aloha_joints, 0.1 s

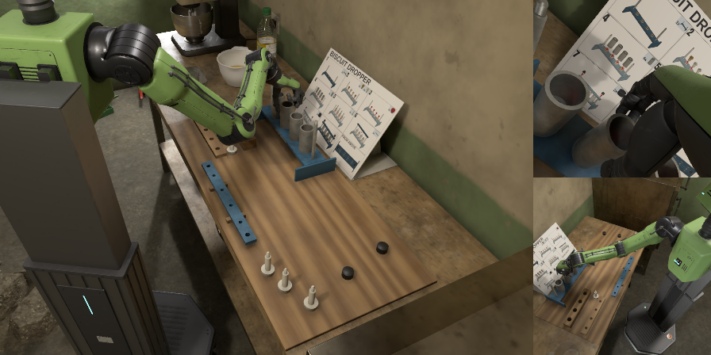R joints 21 33 85 -85 47, 537 -471 154, -6 -6 -100, 58 -81 2, 55, tips 15 12 125, 23 82 126, 6 82 125, -10 40 64. Torso joints 887. Base. Camera -754 -552 969, 74 9 -66, 12 -99 0
[0.359, 0.570, 1.483, -1.477, 0.812, 0.57, 0.015, 0.012, 0.125, 0.023, 0.082, 0.126, 0.006, 0.082, 0.125, -0.010, 0.040, 0.064, 0.887, 0.000, 0.000, 0.000]

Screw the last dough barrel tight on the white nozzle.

[0.307, 0.569, 1.537, -1.355, 0.370, 0.47, 0.015, 0.017, 0.125, 0.024, 0.077, 0.126, 0.006, 0.077, 0.125, -0.010, 0.040, 0.066, 0.887, 0.000, 0.000, 0.000]
